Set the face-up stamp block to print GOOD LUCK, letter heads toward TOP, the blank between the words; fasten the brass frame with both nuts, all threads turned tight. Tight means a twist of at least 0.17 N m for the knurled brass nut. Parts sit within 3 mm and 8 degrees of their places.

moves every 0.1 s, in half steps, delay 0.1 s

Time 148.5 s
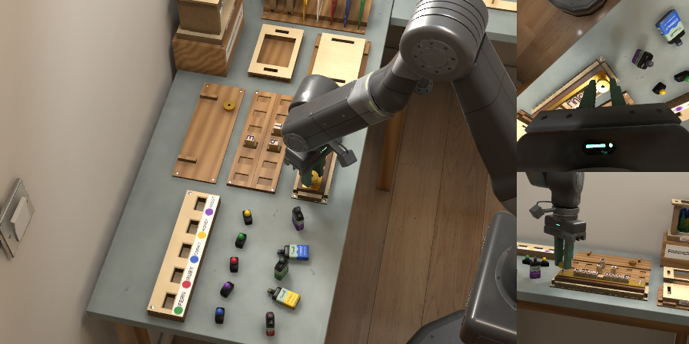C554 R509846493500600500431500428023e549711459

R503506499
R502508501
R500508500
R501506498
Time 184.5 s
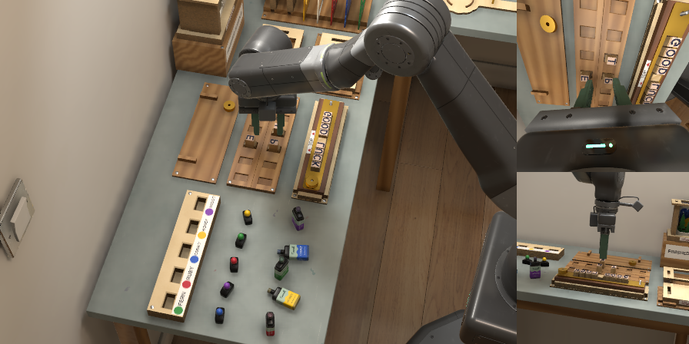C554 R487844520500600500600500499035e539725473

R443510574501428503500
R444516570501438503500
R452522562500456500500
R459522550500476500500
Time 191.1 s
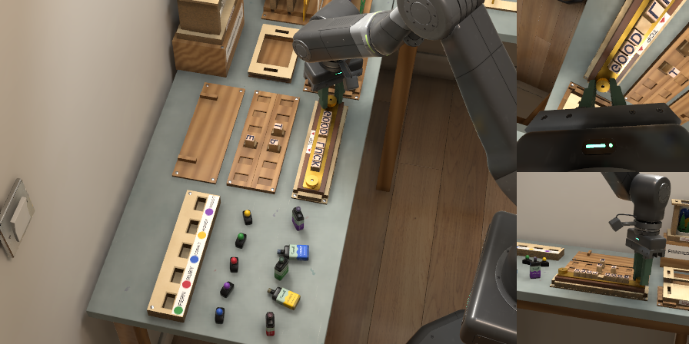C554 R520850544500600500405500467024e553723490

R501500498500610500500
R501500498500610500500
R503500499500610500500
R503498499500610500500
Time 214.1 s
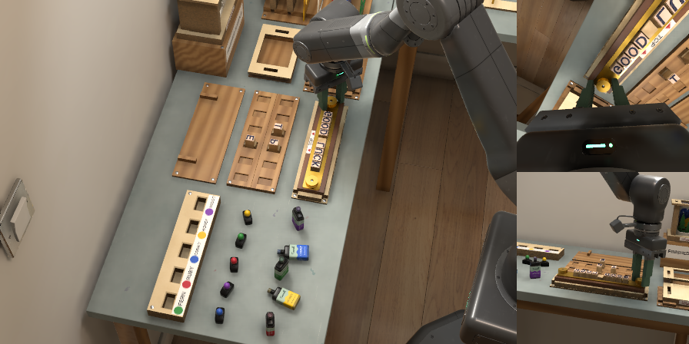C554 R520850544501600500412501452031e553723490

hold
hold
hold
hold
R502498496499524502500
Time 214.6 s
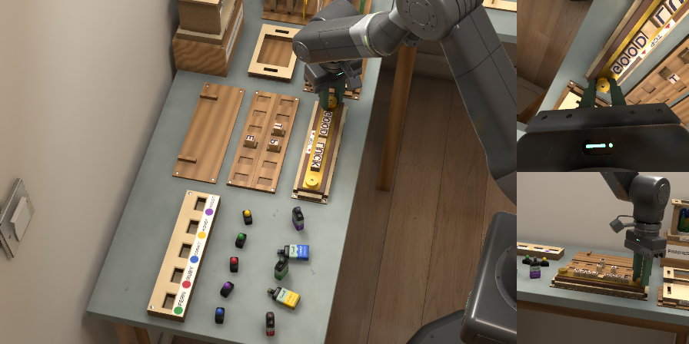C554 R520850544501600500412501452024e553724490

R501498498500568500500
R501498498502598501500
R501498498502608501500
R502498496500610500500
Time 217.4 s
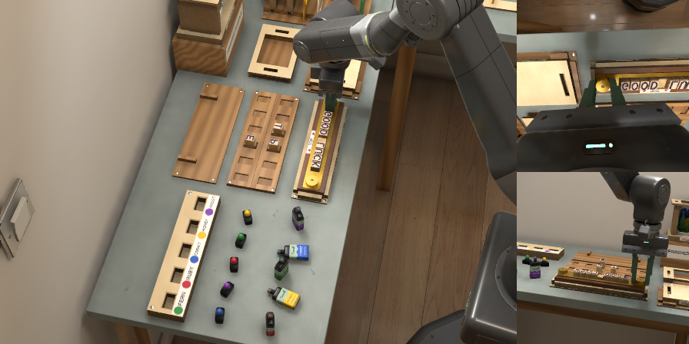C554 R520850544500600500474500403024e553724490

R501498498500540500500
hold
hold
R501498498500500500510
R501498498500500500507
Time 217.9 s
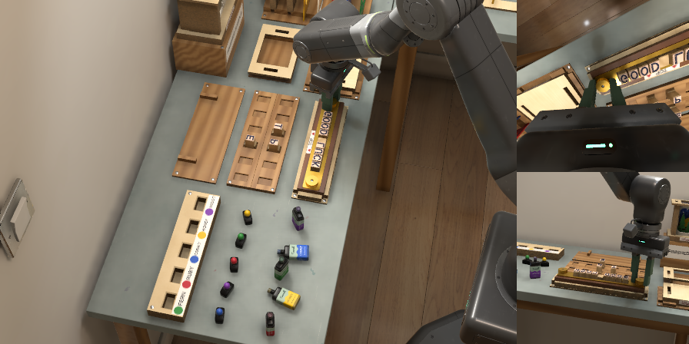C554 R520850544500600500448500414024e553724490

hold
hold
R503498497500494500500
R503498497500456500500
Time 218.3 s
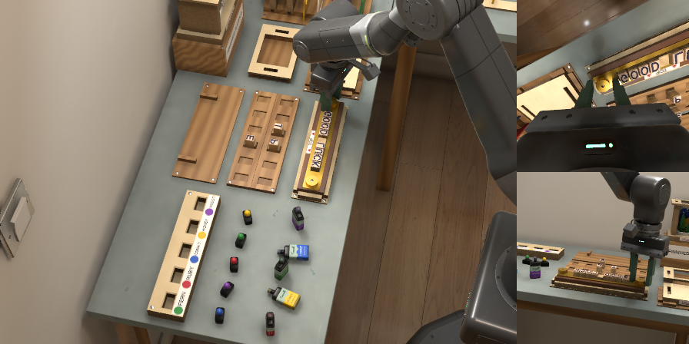C554 R520850544500600500448500415034e553724490

R501498498502418501500
R501498498500400500500
R501498498500396500500
R501498498500396500500
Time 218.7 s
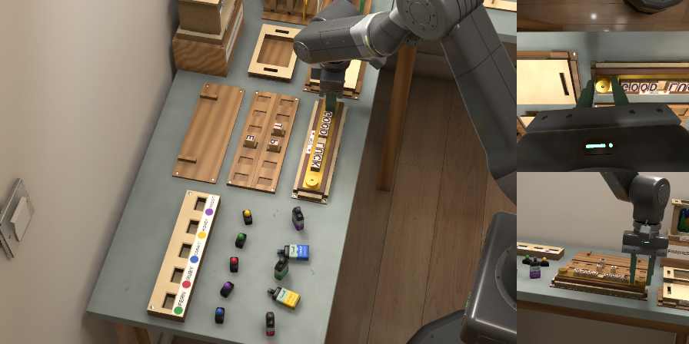C554 R520850544500600500497500400031e553723490

R501498498500396500500
R501498498500396500500
R501498498500396500500
R501498498500396500500
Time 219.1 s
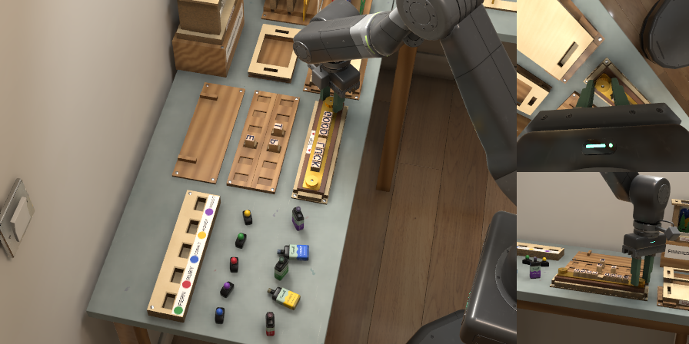C554 R520850544500600500568500427031e553723490

R501498498500396500500
R501498498500396500500
R501498498500396500500
R501498498500396500500
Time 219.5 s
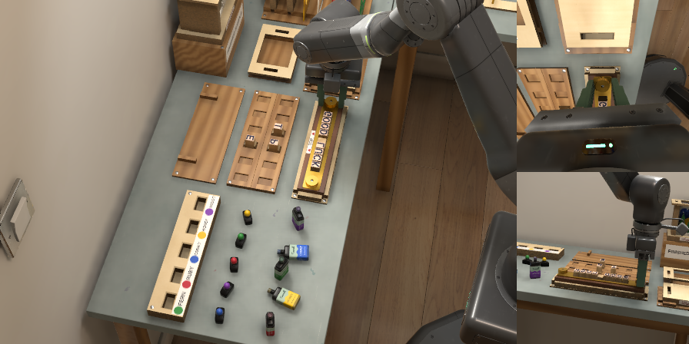C554 R520850544500600500600500496031e553723490

R501498498500396500500
R501498498500396500500
R502500496500396500500
R502500496500394500500
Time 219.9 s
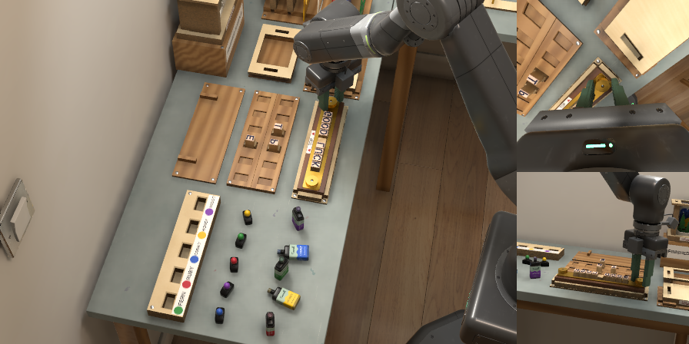C554 R520850544500600500580500561031e553723490

R501498498500394500500
R501498498500396500500
R501498498501396498500
R501498498501396498500
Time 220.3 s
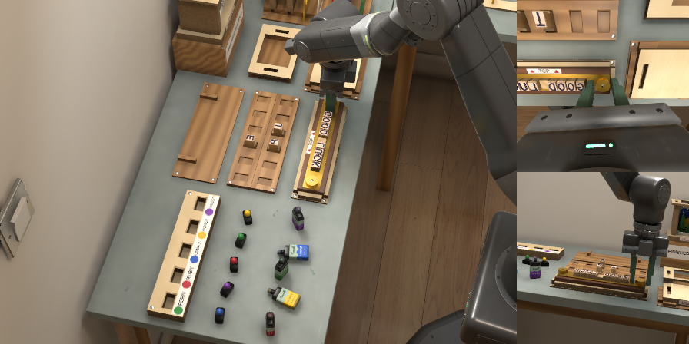C554 R520850544500600500503500600031e553724490

R501498498500396500500
R501498498500396500500
R501498498500404500500
R502498496500440500500
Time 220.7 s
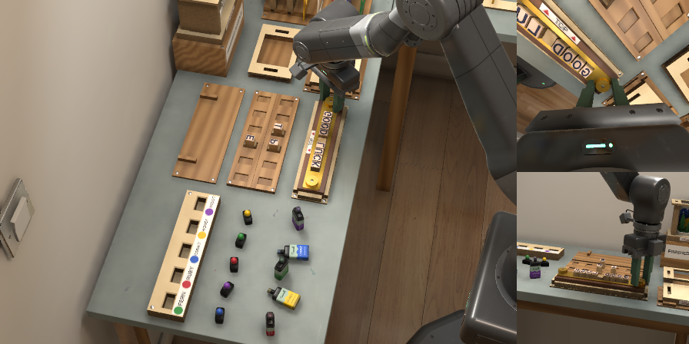C554 R520850544501600500432500573031e553724490

R503498497500478500500
hold
hold
R501498498500500500469
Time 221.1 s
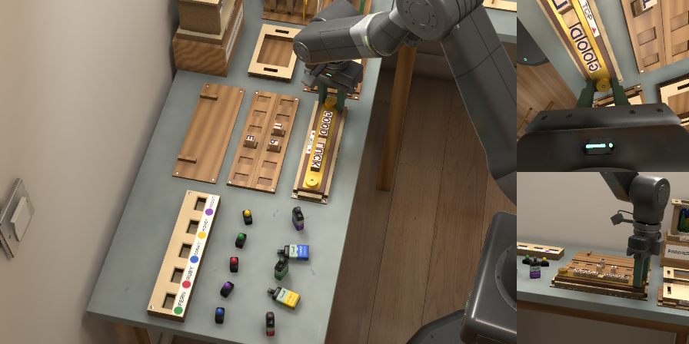C554 R520850544501600500414501552031e553724490

hold
hold
hold
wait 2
R501498498500508500500
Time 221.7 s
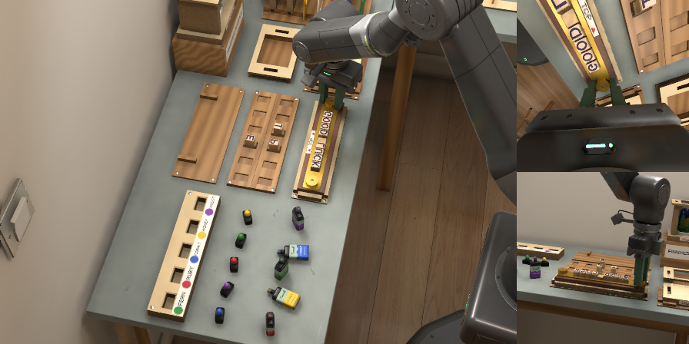C554 R520850544501600500414501552024e553724490

R501498498502542501500
R501498498502578501500
R501498498502594501500
R501498498500598500500
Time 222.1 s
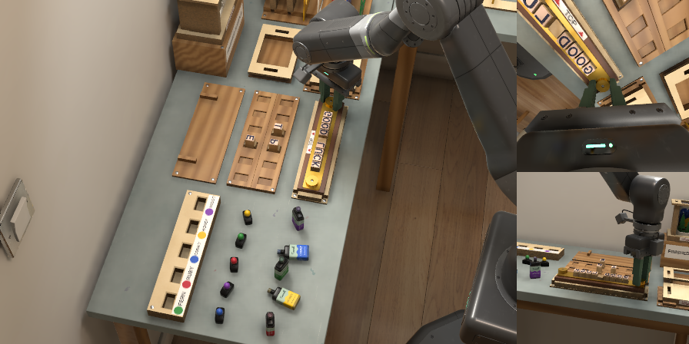C554 R520850544501600500434500575024e553724490

R501498498499598502500
R501498498502598501500
R501498498502598501500
R499498497502598501500
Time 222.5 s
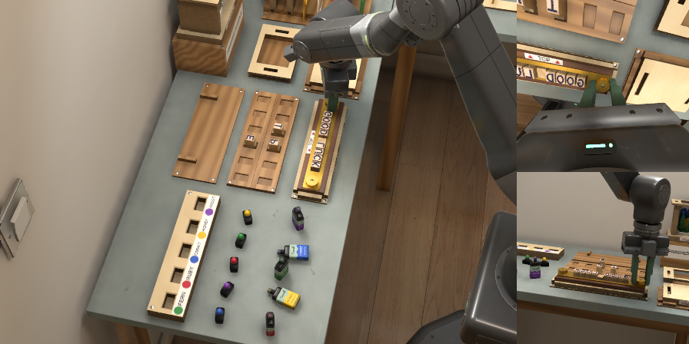C554 R520850544500600500501500600024e553724490

R499498497500598500500
R501498498500598500500
R501498498500598500500
R501498498502596501500
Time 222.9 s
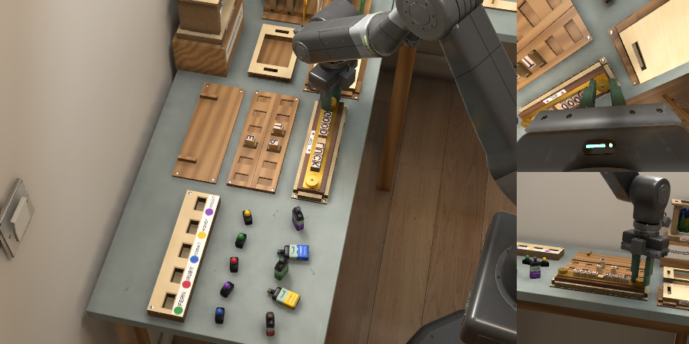C554 R520850544500600500568500573024e553724490

R501498498502586501500
R501498498500576500500
R501498498500572500500
R501498498500572500500
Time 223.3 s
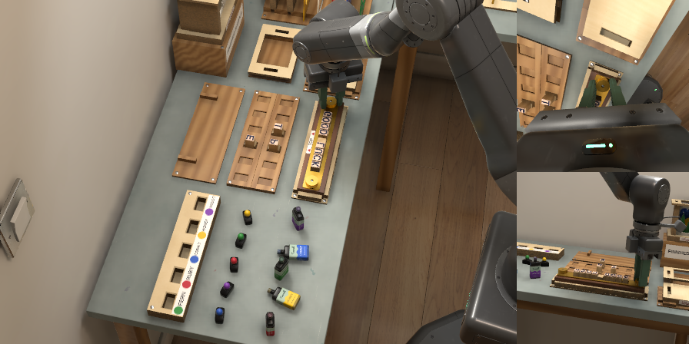C554 R520850544500600500599500517024e553724490

R502498496500570500500
R501498498500572500500
R501498498502572501500
R501498498502572501500
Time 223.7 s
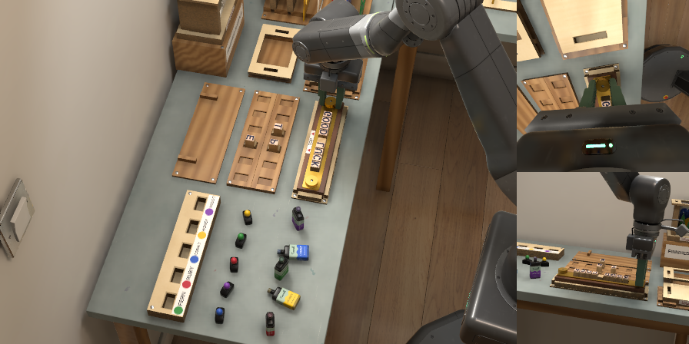C554 R520850544501600500594499465023e553724490

R501498498500572500500
R501498498500572500500
R501498498502572501500
R501498498502568501500
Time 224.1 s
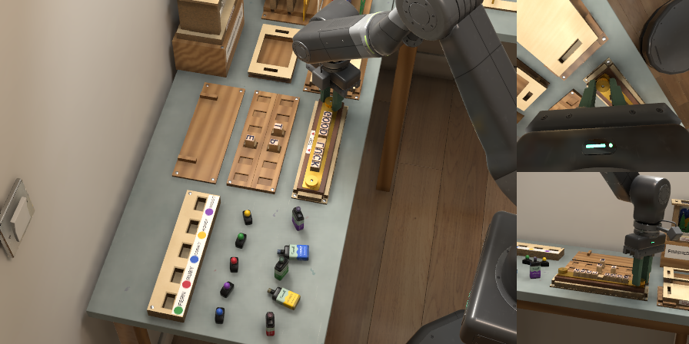C554 R520850544501600500567499426024e553724490

R501498498500542500500
hold
hold
R501498498500502500510
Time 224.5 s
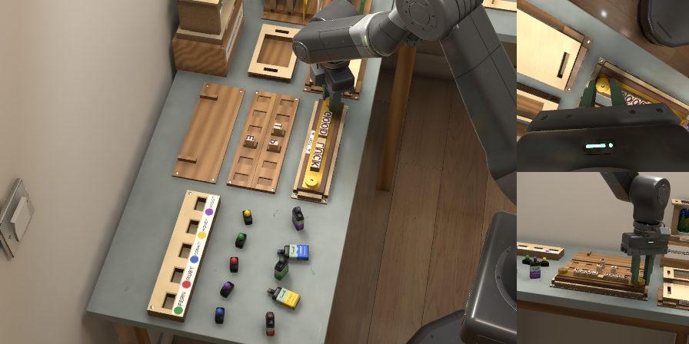C554 R520850544501600500535500406024e553724490

R501498498500502500507
hold
hold
R501496498
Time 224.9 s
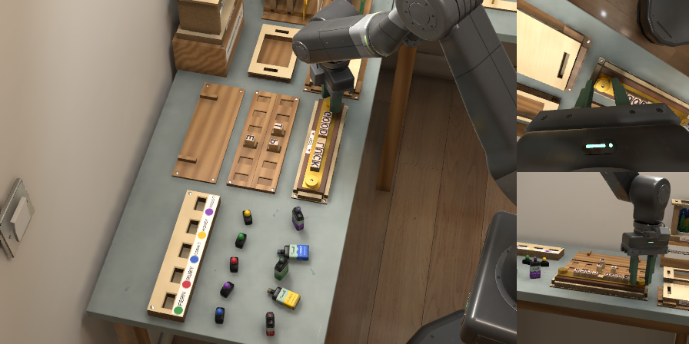C554 R520850544501600500534500406034e552724490

R501480498
R502458496
R504430495
R509414489
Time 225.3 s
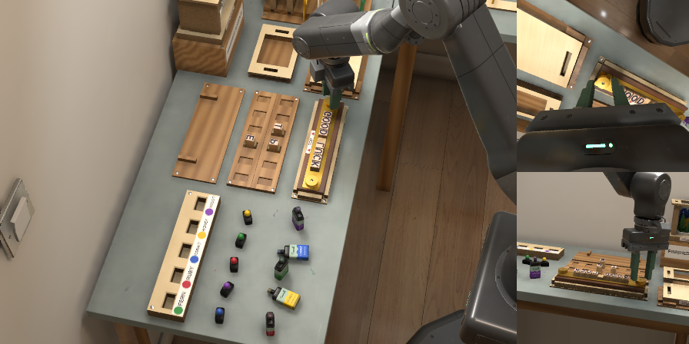C554 R520846544500600500534500406031e554721488

R525416472
R543428451
R558444435
R562460431
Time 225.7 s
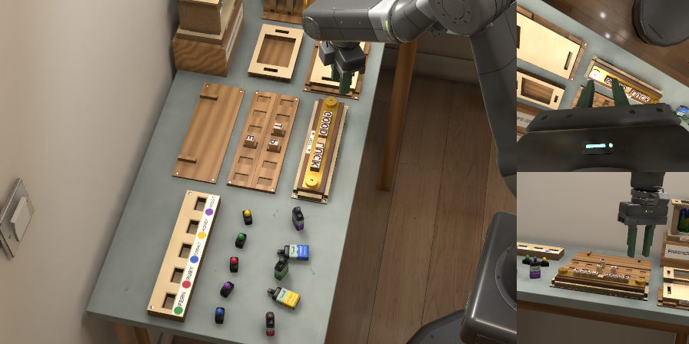C554 R525829538500600500534500406031e563710479

R558470435499500502500
R549476447
R536482461
R524488473
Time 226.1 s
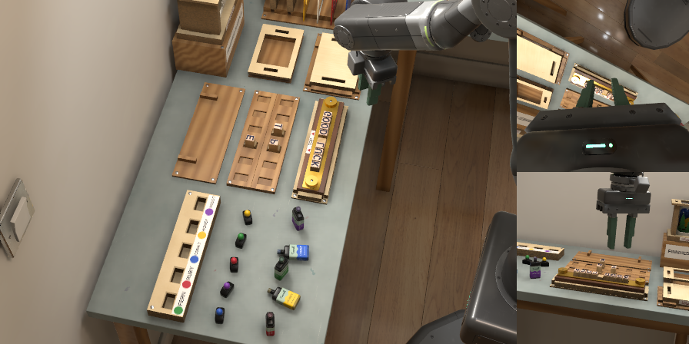C554 R537822525499600500534500406031e575700468

R513494486
hold
hold
hold
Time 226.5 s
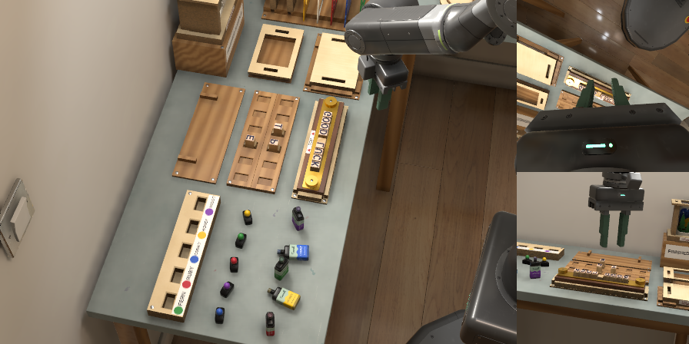C554 R540821522499600500534500406031e577698465

hold
hold
hold
hold
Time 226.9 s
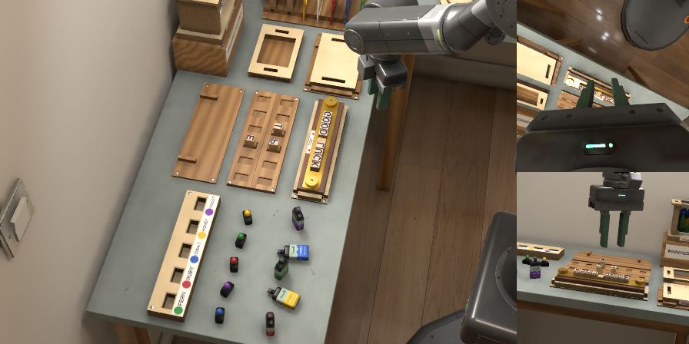C554 R540821522499600500534500406031e577698465

hold
hold
hold
hold
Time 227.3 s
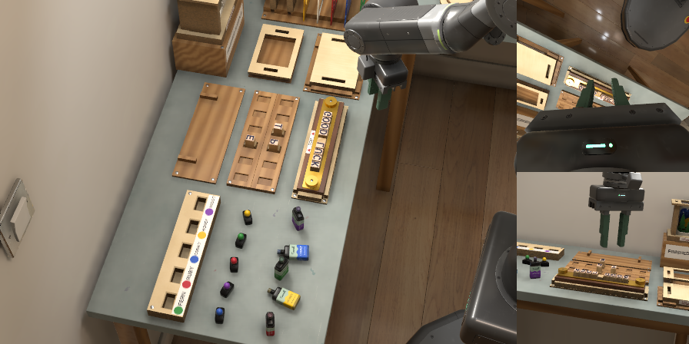C554 R540821522499600500534500406031e577698465

done
